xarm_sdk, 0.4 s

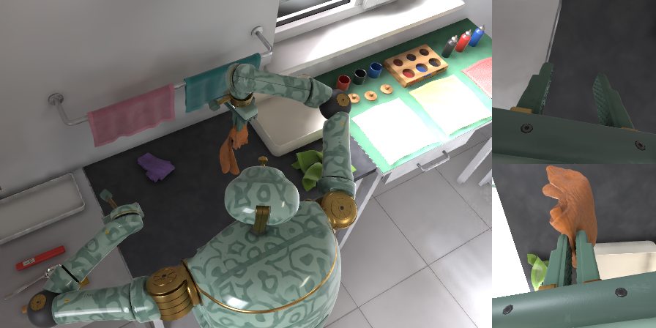R 493 -163 293, 0 0 -100, 99 17 0, 7. L 468 262 107, 57 1 -82, 4 -100 1, 46. Base. Camera -289 329 1451, 46 -32 -83, -49 -87 6
right.set_servo_cartesian([493.2, -163.2, 292.8, 179.9, -0.1, 99.8])
right.set_gripper_position(55)
left.set_servo_cartesian([467.9, 262.3, 107.0, 179.4, -34.6, 2.4])
left.set_gripper_position(357)
base.move(0.0, 0.0, 0.0)

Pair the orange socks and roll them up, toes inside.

right.set_servo_cartesian([492.8, -162.4, 301.2, 179.9, 0.0, 99.7])
right.set_gripper_position(60)
left.set_servo_cartesian([467.4, 262.2, 116.5, 179.4, -34.6, 2.4])
base.move(0.0, 0.1, 0.0)
